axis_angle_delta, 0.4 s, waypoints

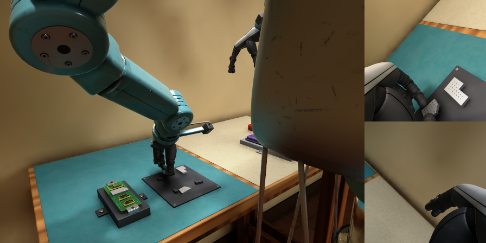R 491 -285 266, 0 0 -100, 100 0 0, 96, tips 15 -12 123, 21 106 124, 4 106 125. L 457 73 13, 0 0 -100, -98 18 0, 5, tips 18 -31 107, 18 -60 108, 7 -44 66. Base. Camera -50 381 318, 78 -57 -26, -60 -80 -3

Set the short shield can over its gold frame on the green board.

right position: 0.0 0.0 0.0
left position: -1.2 1.7 2.5; rotation: 0.00 0.01 -1.00 32.3; gripper: 0.0; thumb: 0.0 -0.5 -0.3; index: 0.1 0.7 -0.3; middle: 0.0 0.0 -0.3
base: 0.0 0.0 0.0
